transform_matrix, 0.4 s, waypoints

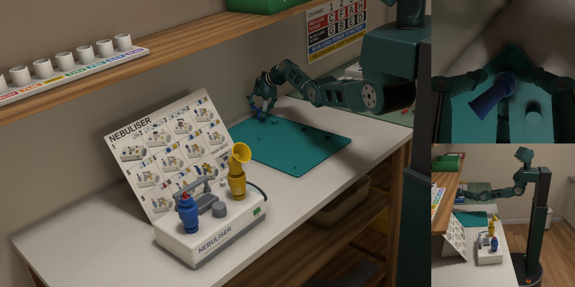R 786 -95 41, 33 6 -94, -82 -47 -32, 51, tips 0 -34 152, 29 17 152, -29 17 153. Base. Camera -641 886 827, 78 -41 -47, -52 -84 -13
matrix: 0.460 -0.824 0.331 0.786 -0.882 -0.467 0.061 -0.095 0.104 -0.320 -0.942 0.041; gripper: 0.051; thumb: 0.000 -0.034 0.152; index: 0.029 0.017 0.152; middle: -0.029 0.017 0.153
base: 0.000 0.000 0.000

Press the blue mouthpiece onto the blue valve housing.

matrix: 0.459 -0.824 0.332 0.786 -0.882 -0.467 0.061 -0.094 0.105 -0.321 -0.941 0.028; gripper: 0.037; thumb: 0.000 -0.027 0.152; index: 0.023 0.013 0.152; middle: -0.021 0.012 0.153
